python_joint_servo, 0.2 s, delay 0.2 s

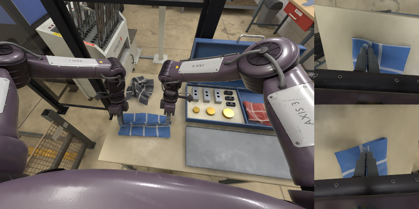R joints 96 -3 -130 68 -61 43 71, 440 -8 48, -41 0 -91, -91 0 41, 2. L joints 93 38 -122 89 -74 23 48, 405 229 44, -41 -4 -91, 91 0 -41, 3. Torso joints 767. Base. Head 7 56. Camera 128 11 646, 56 7 -83, 12 -99 0
right.servo_j([1.668, -0.050, -2.272, 1.187, -1.073, 0.742, 1.240])
right.gripper.move(0.002)
left.servo_j([1.628, 0.658, -2.132, 1.552, -1.289, 0.402, 0.846])
left.gripper.move(0.003)
torso.move(0.767)
base.move(0.000, 0.000, 0.000)
head.move(0.121, 0.969)

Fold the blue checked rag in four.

right.servo_j([1.570, -0.175, -2.374, 0.910, -1.135, 0.904, 1.081])
right.gripper.move(0.000)
left.servo_j([1.581, 0.555, -2.165, 1.379, -1.317, 0.491, 0.759])
left.gripper.move(0.005)
torso.move(0.769)
base.move(0.000, 0.000, 0.001)
